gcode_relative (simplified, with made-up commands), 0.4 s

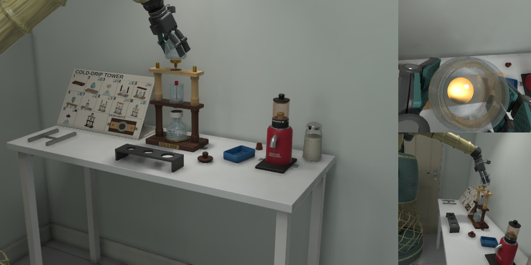R 901 -21 366, 49 11 -87, 23 -97 0, 77. Camera 122 -1739 631, 43 85 -30, 89 -45 0

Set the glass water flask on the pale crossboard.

G91 G1 X-0.1 Y0.0 Z-24.8 A0.0 B0.0 C0.0 S74.5
